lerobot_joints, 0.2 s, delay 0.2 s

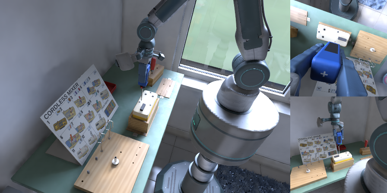R joints 1 21 124 0 36 6, 462 -10 1080, -1 0 -100, 12 99 0, 41. Torso joints 319. Base. Camera 351 767 1661, 8 -75 -66, -97 -20 10
{"j1.pos": 1.1, "j2.pos": 20.6, "j3.pos": 123.8, "j4.pos": -0.4, "j5.pos": 35.9, "j6.pos": 6.0, "grip.pos": 45, "t1.pos": 319.4, "forward.pos": 0.0, "left.pos": 0.0, "turn_left.pos": 0.0}

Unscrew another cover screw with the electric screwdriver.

{"j1.pos": 1.3, "j2.pos": 23.3, "j3.pos": 123.3, "j4.pos": -0.6, "j5.pos": 33.4, "j6.pos": 6.1, "grip.pos": 35, "t1.pos": 319.5, "forward.pos": 0.0, "left.pos": 0.0, "turn_left.pos": 0.0}
